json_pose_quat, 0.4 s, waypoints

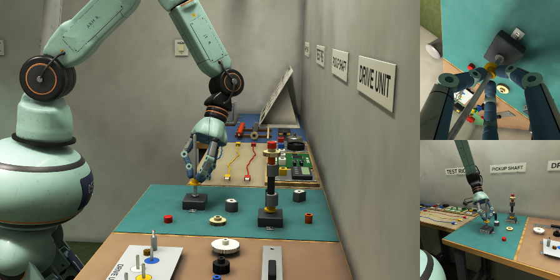R 357 -147 884, -33 -38 -86, 93 -25 -25, 15, tips 0 -14 147, 16 8 148, -12 8 146. Base. Camera 292 -1378 1230, 8 98 -20, 100 -8 0
{"arm": {"position": [0.357, -0.147, 0.884], "rotation": [0.045, 0.748, 0.609, -0.260], "gripper": 0.015, "thumb": [0.000, -0.014, 0.147], "index": [0.016, 0.008, 0.148], "middle": [-0.012, 0.008, 0.146]}, "base": [0.000, 0.000, 0.000]}

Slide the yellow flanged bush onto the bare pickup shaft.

{"arm": {"position": [0.354, -0.149, 0.854], "rotation": [0.045, 0.747, 0.608, -0.265], "gripper": 0.000, "thumb": [0.000, -0.012, 0.146], "index": [0.003, 0.004, 0.144], "middle": [-0.012, 0.007, 0.147]}}
